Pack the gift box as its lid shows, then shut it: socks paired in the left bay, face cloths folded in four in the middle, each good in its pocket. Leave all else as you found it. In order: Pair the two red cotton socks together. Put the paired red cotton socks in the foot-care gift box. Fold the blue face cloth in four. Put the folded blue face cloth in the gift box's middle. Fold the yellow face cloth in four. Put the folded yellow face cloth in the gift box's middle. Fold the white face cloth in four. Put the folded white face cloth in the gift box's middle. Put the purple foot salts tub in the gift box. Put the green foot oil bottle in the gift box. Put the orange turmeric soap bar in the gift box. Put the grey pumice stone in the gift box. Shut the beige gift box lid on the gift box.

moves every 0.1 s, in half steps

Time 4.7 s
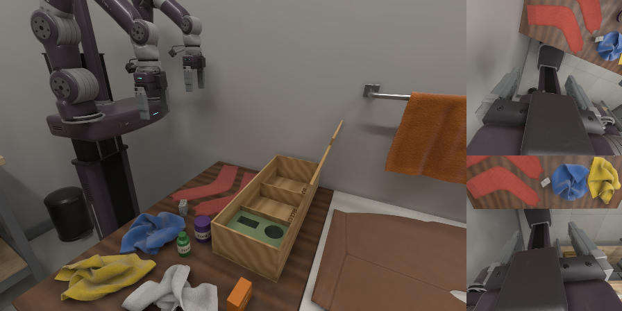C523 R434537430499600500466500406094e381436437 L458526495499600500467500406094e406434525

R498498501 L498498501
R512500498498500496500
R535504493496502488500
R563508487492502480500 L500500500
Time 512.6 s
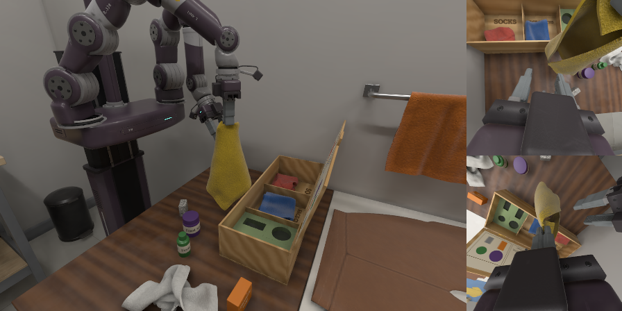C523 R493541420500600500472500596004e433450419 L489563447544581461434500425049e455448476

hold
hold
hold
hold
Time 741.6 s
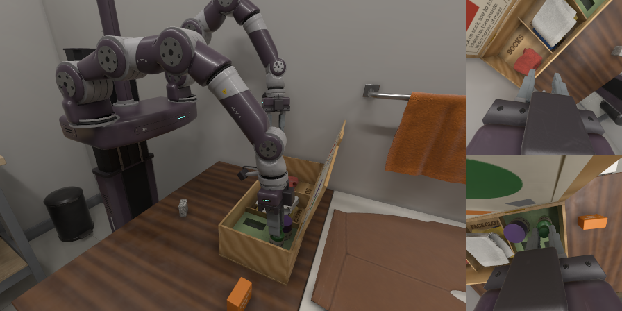C523 R525595362512599493452500412021e470490383 L537561451502598479400500491037e494449475

R494504501
R495508503501500497500
R495510503
R496508500
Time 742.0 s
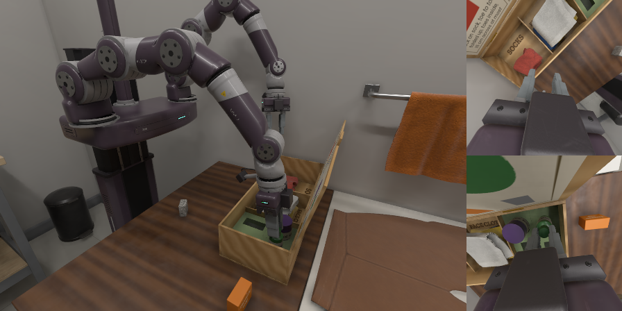C523 R524597362513599494452500412021e470491382 L537561451502598479400500491037e494449475

R496508500
R498510501
R498498501
hold
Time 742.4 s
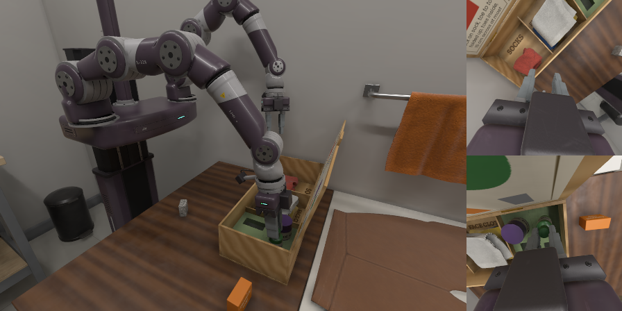C523 R524597362513599493452500412021e470492382 L536561451502598479400500491037e494449475

hold
hold
hold
hold
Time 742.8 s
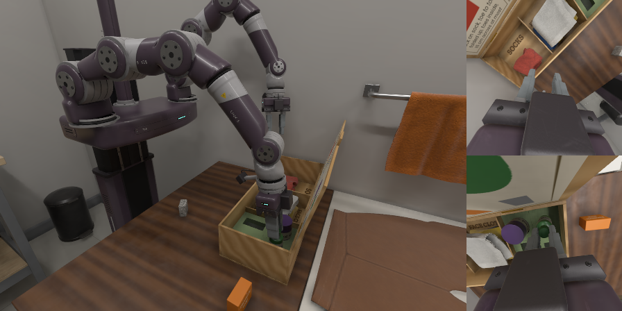C523 R524597362513599494452501412021e470492382 L537561451502598479400500491037e494449475

hold
R496496502
R493496504
R493496504
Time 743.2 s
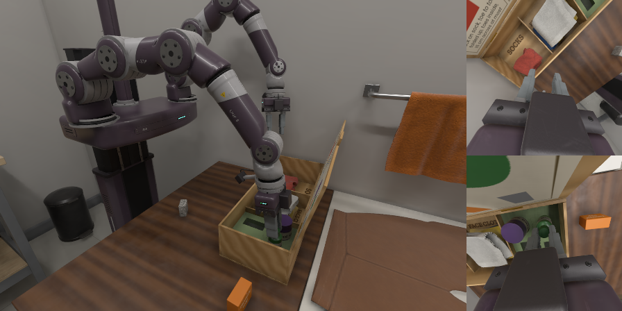C523 R523597363513599494452501412021e470491382 L537561451502598479400500491037e494449475

R495498503
R496502502
R496508502
R498510501
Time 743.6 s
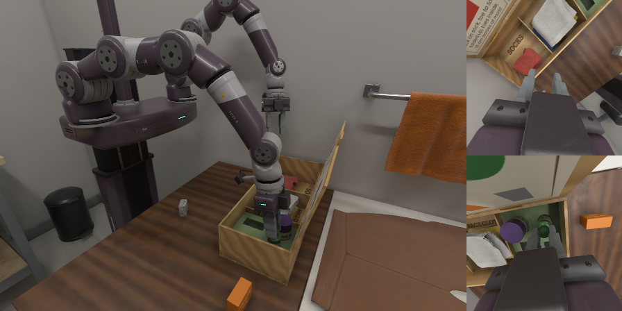C523 R523599363513599494452501412021e470491383 L537561451502598479400500491037e494449475

R497510499
R497510499
R496510500
R498508501
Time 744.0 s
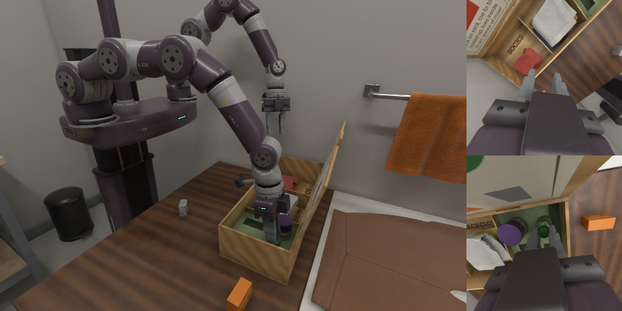C523 R523601363513599494452501412021e470494382 L537561451502598479400500491037e494449475

R498508501
R498506501
R497498499
hold
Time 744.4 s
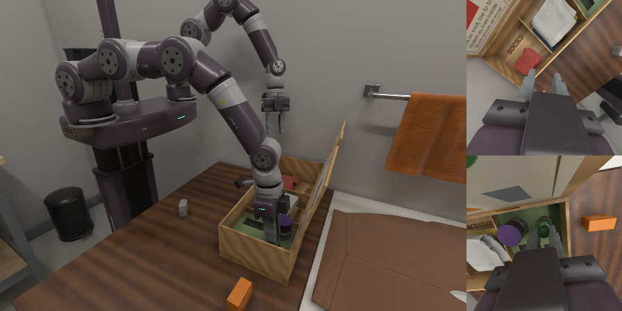C523 R523601363513599494452501412021e470494382 L536561451502598479400500491037e494449475

hold
hold
R496498502
hold
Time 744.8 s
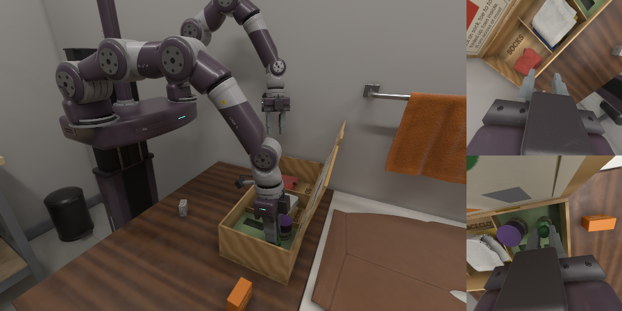C523 R523601363513599494452501412021e470494382 L537561451502598479400500491037e494449475

R496498502500500500510
R497498499500500500509
hold
hold
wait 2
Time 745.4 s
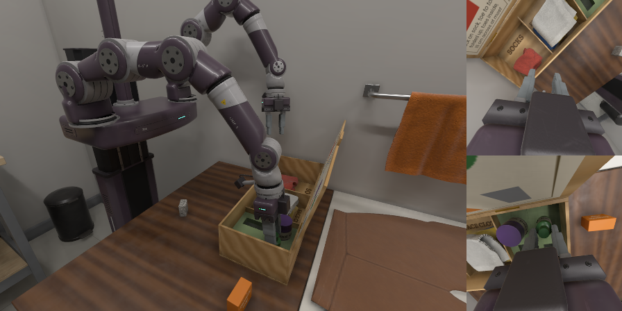C523 R523601363513599494452500412030e470494382 L537561451502598479400500491037e494449475

R498482501
R498466501500498500500
R496458502500496500500
R496462502500496500503
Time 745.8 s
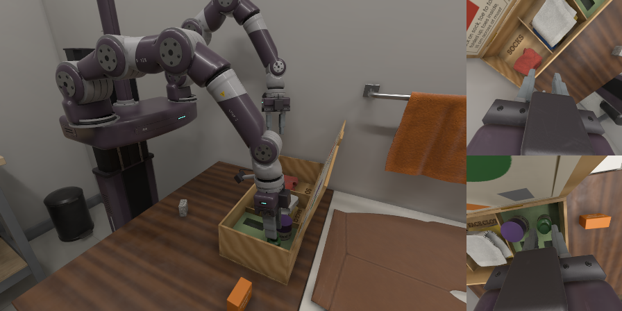C523 R523596363513599494454500411030e470490383 L537561451502598479400500491037e494449475

R496466500498494501500
R497470499498492501500
R492474497501488502500
R486476494501484502504
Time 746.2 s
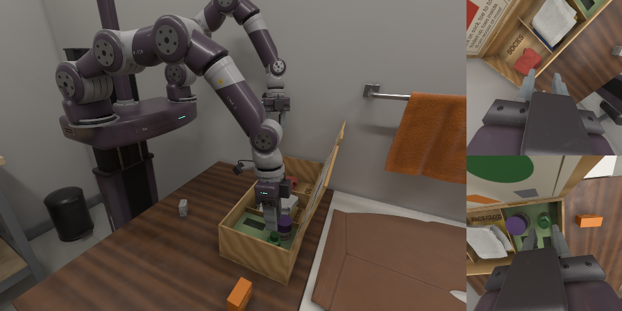C523 R522590363512599494459500409033e468485383 L537561451502598479400500491037e494449475

R478480489502478504500
R474482484502472504500
R472486481500468504500
R475492477500466504503
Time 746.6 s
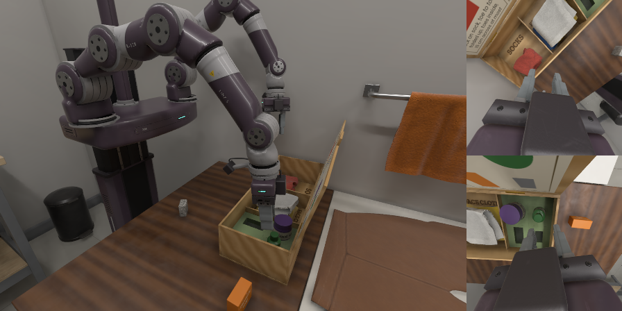C523 R518586360511599497477500403037e466481380 L537561451502598479400500491037e494449475

R474498475500466504500
R475500475500466504500
R473500469500466504500
R473502467500464504504
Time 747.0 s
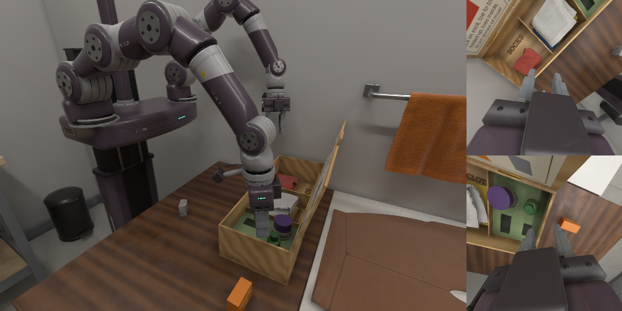C523 R513587354508600500502500400040e464481376 L537561451502598479400500491037e494449475

R472504465500464504500
R473506467497462504500
R476506467497464504500
R477506469497466504500
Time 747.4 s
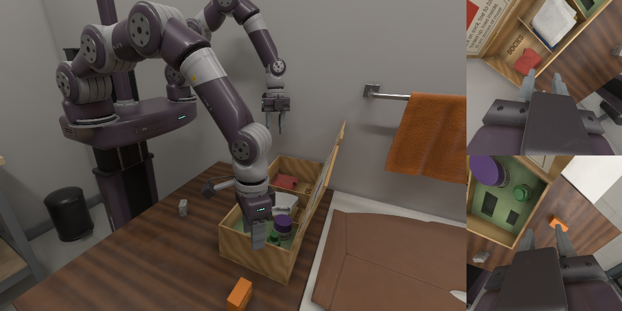C523 R508588347505600501529500404044e462482371 L537561451502598479400500491037e494449475

R479506473499466503500
R482508478499468503503
R485508481499472503500
R489510483496472502500
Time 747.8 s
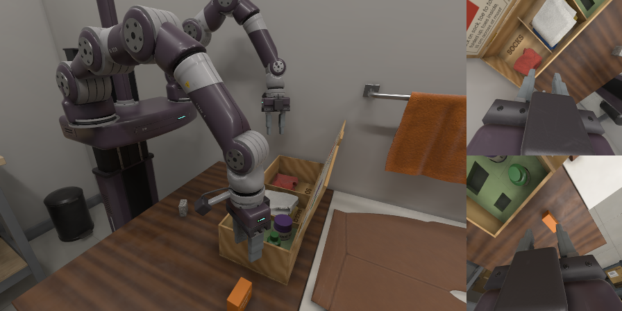C523 R504590342503600502550500414047e460485368 L536561451502598479400500491037e494449475

R489514483498474501500
R490518485498476501500
R490520485498476501500
R491522487498476501500
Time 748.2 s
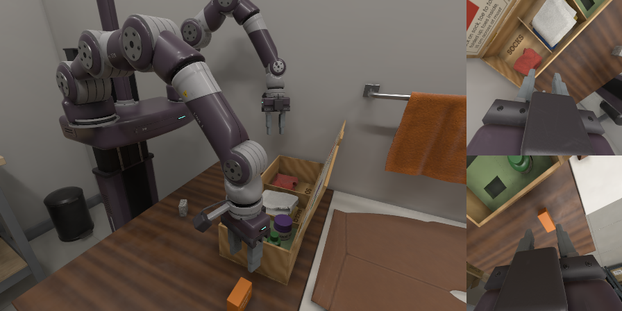C523 R503594338501600501566500425047e460488365 L537561451502598479400500491037e494449475

R492524489498478501500
R493524490498480501500
R493526490498480501500
R494526492498480501500
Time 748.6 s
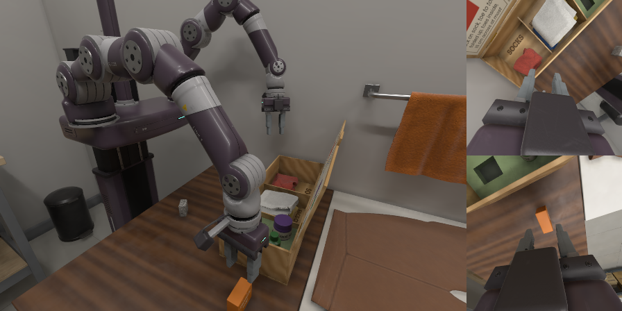C523 R502599336500600501577500436047e461493364 L537561451502598479400500491037e494449475

R495528494498484501500
R497528495500484500500
R498528496500486500500
R499524498497488499500
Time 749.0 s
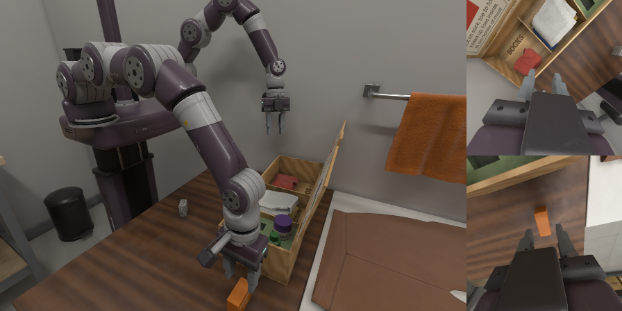C523 R501606334500600501584501445047e461499363 L536561451502598479400500491037e494449475

R498514501497492499500
hold
hold
hold
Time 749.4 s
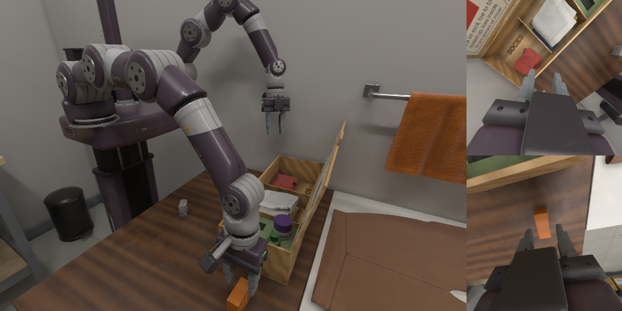C523 R501608334500600500586500448047e461501363 L536561451502598479400500491037e494449475

R496510502
R495524503502500499497
R496534505
R497536504500500500496
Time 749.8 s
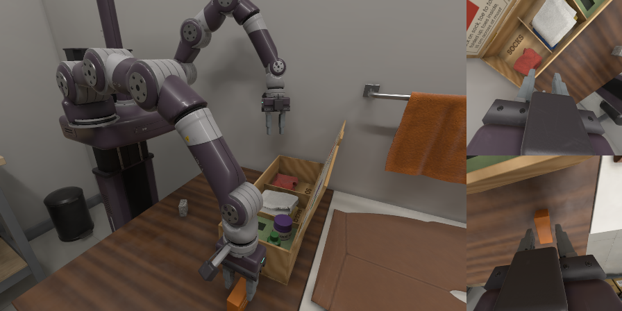C523 R501613335500600500586500448042e461505362 L537561451502598479400500491037e494449475

R496536502500500500496
R498530501499500498496
R498518501
hold
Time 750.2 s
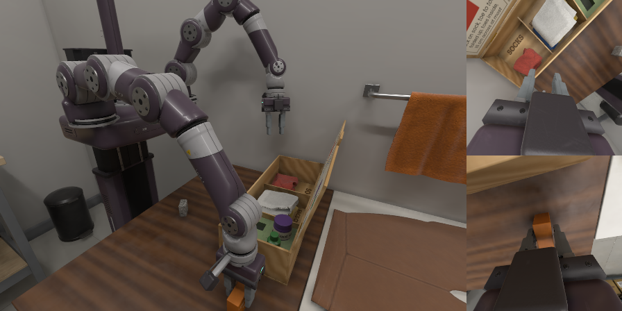C523 R501619335500600500586500448038e461511362 L537561451502598479400500491037e494449475

hold
hold
R496498502500500500497
hold
R498498501500500500497
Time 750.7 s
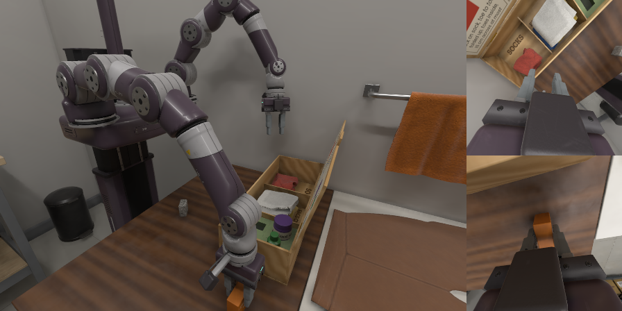C523 R500619335500600500586500448035e461511362 L537561451502598479400500491037e494449475

hold
R498498501500500500497
hold
R498498501500500500497
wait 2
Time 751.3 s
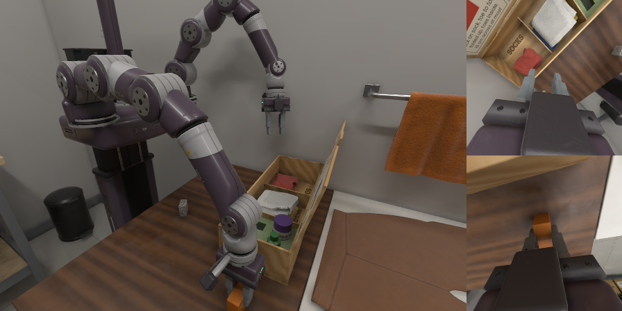C523 R501619335500600500586500448030e461511362 L536561451502598479400500491037e494449475

hold
R498484501
R498468501
R498458501500502500500
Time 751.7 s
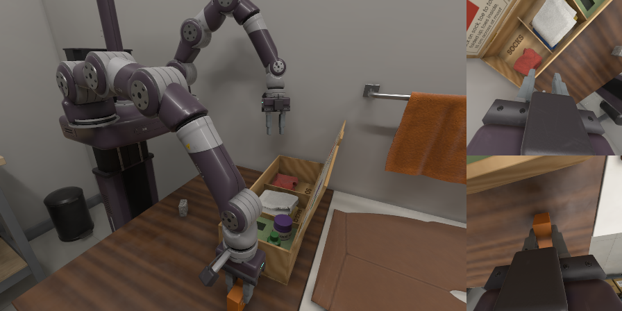C523 R501615335500600500586500448030e461508362 L537561451502598479400500491037e494449475

R498458501
R498458501500504500500
R496458502500506500500
R496460502500506500500
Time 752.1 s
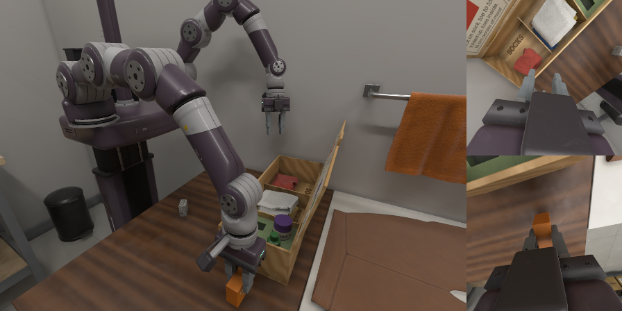C523 R500607335500600500584500445030e461500363 L537561451502598479400500491037e494449475

R498460501500506500500
R496462502500508500500
R496462502500508500500
R496462505500510500500
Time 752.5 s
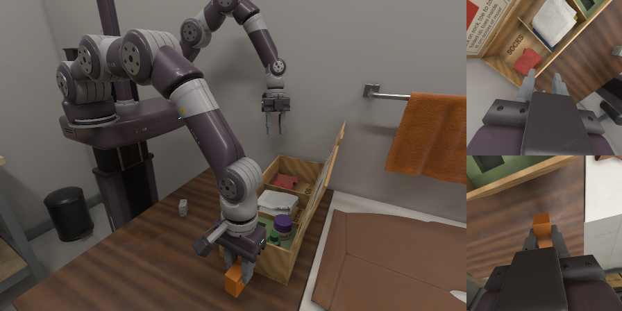C523 R500599335500600500581500441030e460493363 L537561451502598479400500491037e494449475

R497462508500512500500
R498460513500516500500
R497460515500520500500
R498462517500524500500
